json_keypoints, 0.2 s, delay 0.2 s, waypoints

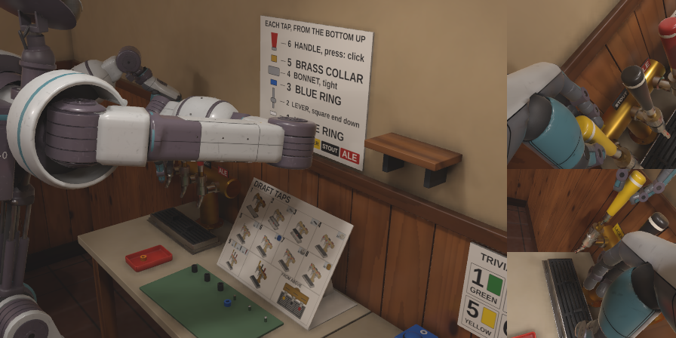R 480 134 282, 0 0 -100, 75 66 1, 46, tips 21 25 153, 34 91 155, 9 91 155. L 635 307 370, 0 0 -100, -82 57 0, 19, tips 22 -35 153, 35 -75 155, 9 -74 154. Camera -506 -1230 947, 66 65 -37, 70 -71 0
{"right": {"points": [479.4, 133.3, 402.4, 455.0, 111.9, 282.2, 504.8, 155.9, 282.6], "thumb": [20.8, 24.5, 153.0], "index": [33.7, 91.5, 154.9], "middle": [9.2, 91.2, 154.8]}, "left": {"points": [635.3, 306.8, 489.6, 618.9, 318.6, 369.7, 651.2, 296.2, 369.5], "thumb": [21.9, -34.8, 152.9], "index": [34.6, -74.7, 154.5], "middle": [8.8, -74.4, 153.9]}}

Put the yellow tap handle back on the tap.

{"right": {"points": [479.4, 133.3, 402.4, 454.6, 111.2, 282.3, 504.9, 156.0, 282.6], "thumb": [20.3, 24.0, 153.0], "index": [33.6, 91.8, 154.9], "middle": [9.1, 91.9, 154.8]}, "left": {"points": [634.8, 306.6, 479.9, 625.0, 314.2, 359.9, 645.1, 299.8, 359.9], "thumb": [25.0, -60.8, 145.0], "index": [31.0, -58.8, 148.5], "middle": [8.6, -66.3, 150.2]}}
